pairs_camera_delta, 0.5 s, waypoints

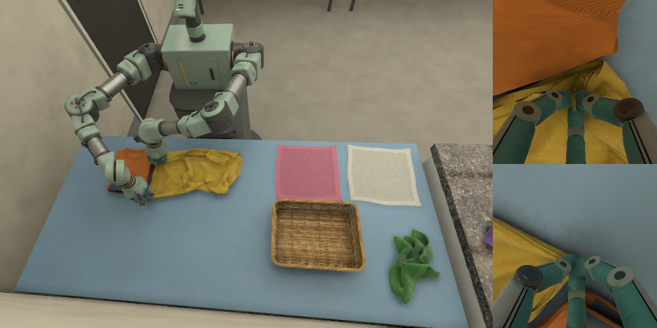R -415 142 1105, 16 50 85, -98 16 9, 0, tips 0 -5 148, 2 4 145, -7 7 148. L -394 -15 1194, -14 47 87, -11 -88 46, 1, tips 0 8 146, 6 -5 148, -9 -4 146. Base. Camera 1835, -7 -49 -87

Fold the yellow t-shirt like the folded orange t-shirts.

R: position x=+0 y=+0 z=+0 grip=+51 thumb thumb_x=+0 thumb_y=+34 thumb_z=-27 index index_x=-32 index_y=-21 index_z=-36 middle middle_x=+38 middle_y=-25 middle_z=-40 | L: position x=+0 y=+2 z=+2 rotation rx=-0.2 ry=+0.5 rz=+1.2 grip=+29 thumb thumb_x=+0 thumb_y=-18 thumb_z=-13 index index_x=-25 index_y=+16 index_z=-24 middle middle_x=+26 middle_y=+13 middle_z=-21 | base forward=+0 left=+0 turn_left=+0.0
